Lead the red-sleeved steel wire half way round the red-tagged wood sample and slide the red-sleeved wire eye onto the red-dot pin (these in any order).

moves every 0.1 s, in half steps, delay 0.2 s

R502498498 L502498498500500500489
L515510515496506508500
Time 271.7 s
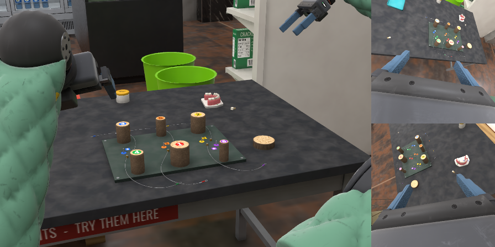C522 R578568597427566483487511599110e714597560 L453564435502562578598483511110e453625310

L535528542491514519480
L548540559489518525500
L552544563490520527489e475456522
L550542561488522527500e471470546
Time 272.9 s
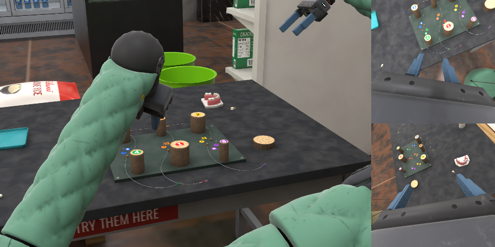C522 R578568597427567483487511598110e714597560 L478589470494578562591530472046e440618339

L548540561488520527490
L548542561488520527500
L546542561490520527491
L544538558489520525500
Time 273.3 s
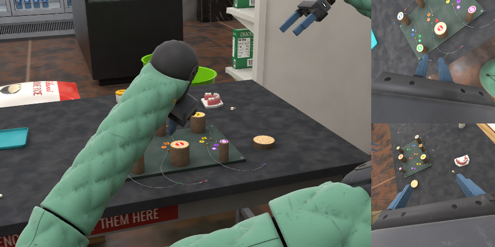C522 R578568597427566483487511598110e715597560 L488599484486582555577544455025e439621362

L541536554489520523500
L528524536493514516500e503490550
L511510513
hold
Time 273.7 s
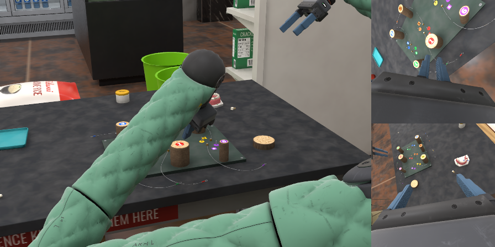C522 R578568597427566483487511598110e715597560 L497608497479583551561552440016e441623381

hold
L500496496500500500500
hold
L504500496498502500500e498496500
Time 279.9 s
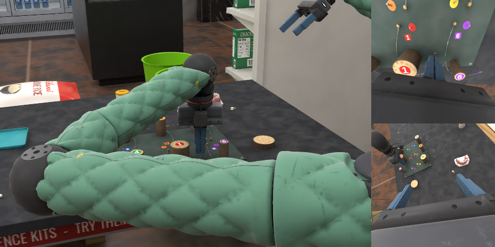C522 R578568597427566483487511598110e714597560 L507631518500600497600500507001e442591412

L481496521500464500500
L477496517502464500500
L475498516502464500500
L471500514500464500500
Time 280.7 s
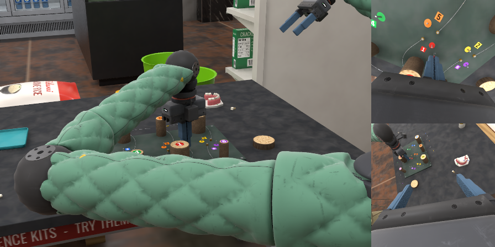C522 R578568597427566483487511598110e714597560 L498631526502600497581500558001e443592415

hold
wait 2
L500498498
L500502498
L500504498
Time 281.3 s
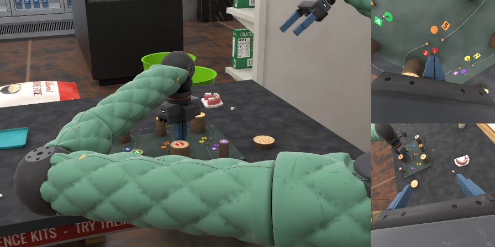C522 R578568597427566483487511598110e715597560 L495631527502600497575500566001e442592414

L500504498
L500502498
L500502498
L500502498
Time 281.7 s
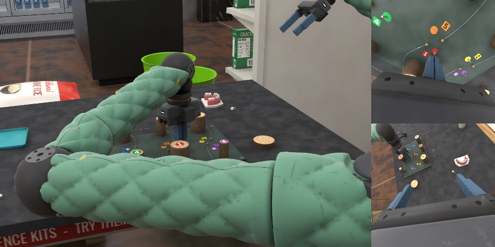C522 R578568597427566483487511598110e715597560 L495632527502600497575500566001e443592414

L500504498
L500506498
L500508498
L500506498
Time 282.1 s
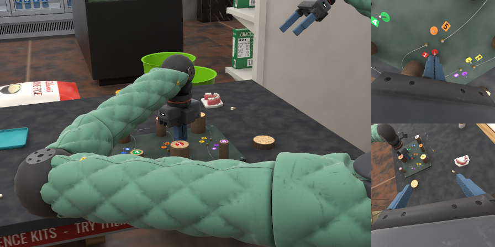C522 R578568597427566483487511598110e715597560 L495634527502600497575500566001e443593414

hold
hold
hold
L500496498502500500529
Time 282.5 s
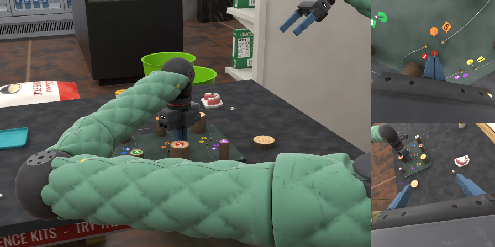C522 R578568597427566483487511598110e715597560 L495635528502600497575500566001e443594414

hold
hold
hold
hold
hold
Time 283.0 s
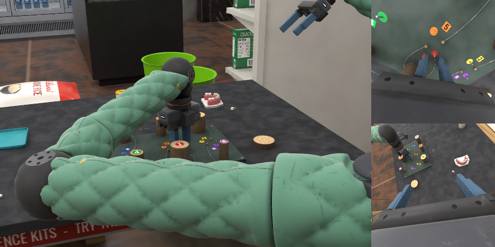C522 R578568597427566483487511598110e715597560 L495635528502600498575500566030e443594414

L500486496
L500466496
L500448500506502504500
L498440502517504509500
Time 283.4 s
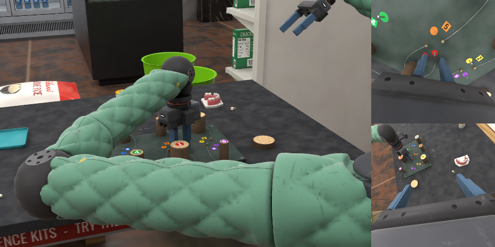C522 R578568597427566483487511598110e715597560 L495634527502600498575500566030e443594414

L500436498525508515500
L504436492529510516500
L511434481529508514500e486472471
L520434467529508514500e486476465
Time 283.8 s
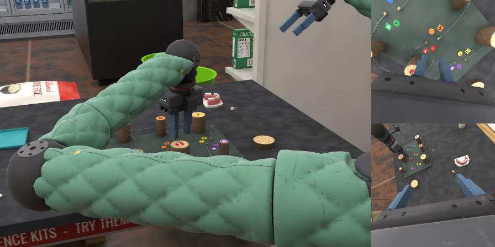C522 R578568597427566483487511598110e715597560 L495621528494599511578497562030e441588412

L525436456529510516500e486482461
L529438452529510516500e486482459
L529438450529508514500
L527438452527508514500
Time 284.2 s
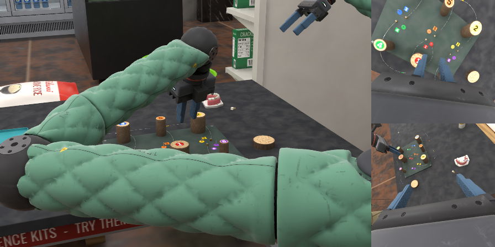C522 R578568597427566483487511598110e715597560 L500607521484593533583494556030e437582403

L520456465521506511500
L509480483
hold
hold
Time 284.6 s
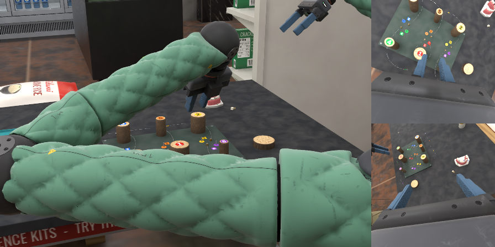C522 R578568597427566483487511599110e715597560 L505597512478584550586493550030e435578394

hold
hold
hold
hold
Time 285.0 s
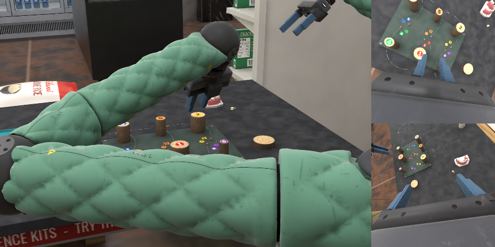C522 R578568597427566483487511598110e715597560 L505597512478584550586493550030e435578394

hold
hold
hold
hold
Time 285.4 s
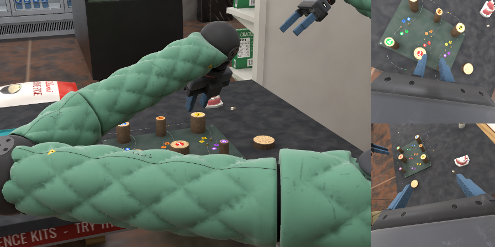C522 R578568597427566483487511598110e715597560 L505597512478584550586493550030e435578394

hold
hold
hold
hold
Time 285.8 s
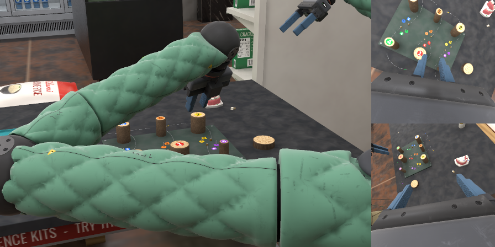C522 R578568597427566483487511598110e715597560 L505597512478584550586493550030e435578394

done
